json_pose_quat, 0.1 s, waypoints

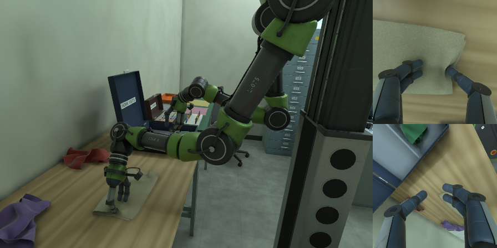R 458 -241 1002, 32 8 -94, -76 62 -21, 30, tips 0 -24 146, 12 23 146, -12 23 147. L 538 144 840, 0 0 -100, -1 100 0, 46, tips 0 32 145, 12 -31 146, -12 -31 146. Base. Camera 209 767 1356, 16 -94 -31, -98 -18 5
{"right": {"position": [0.458, -0.241, 1.002], "rotation": [0.164, -0.436, 0.884, -0.037], "gripper": 0.030, "thumb": [0.000, -0.024, 0.146], "index": [0.012, 0.023, 0.146], "middle": [-0.012, 0.023, 0.147]}, "left": {"position": [0.538, 0.144, 0.840], "rotation": [0.001, -0.006, 1.000, 0.001], "gripper": 0.046, "thumb": [0.000, 0.032, 0.145], "index": [0.012, -0.031, 0.146], "middle": [-0.012, -0.031, 0.146]}, "base": [0.000, 0.000, 0.000]}

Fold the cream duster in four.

{"right": {"thumb": [0.000, -0.025, 0.145]}, "left": {"position": [0.539, 0.143, 0.839], "rotation": [0.007, -0.006, 1.000, 0.002], "gripper": 0.047, "middle": [-0.012, -0.032, 0.146]}}
